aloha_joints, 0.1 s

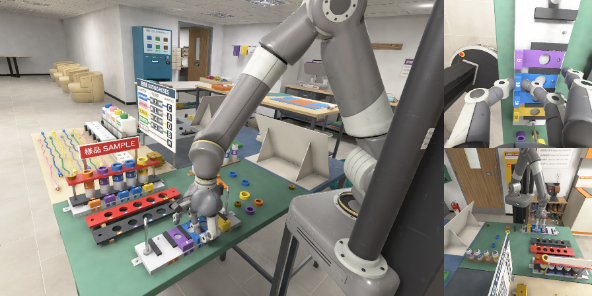R joints -64 24 0 127 -11 31 39, 252 380 845, 3 1 -100, 94 34 4, 9, tips 0 -17 176, 30 95 176, 0 15 178, -30 94 176. Torso joints 725. Base. Camera -275 549 1347, 86 -35 -37, -35 -94 8
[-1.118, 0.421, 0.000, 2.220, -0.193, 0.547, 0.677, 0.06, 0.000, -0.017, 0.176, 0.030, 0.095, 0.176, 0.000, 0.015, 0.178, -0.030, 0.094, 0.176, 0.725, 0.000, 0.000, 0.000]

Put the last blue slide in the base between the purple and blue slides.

[-1.116, 0.419, 0.002, 2.219, -0.192, 0.551, 0.674, 0.00, 0.000, -0.015, 0.175, 0.030, 0.095, 0.176, 0.000, 0.012, 0.177, -0.030, 0.095, 0.176, 0.725, 0.000, 0.000, 0.000]
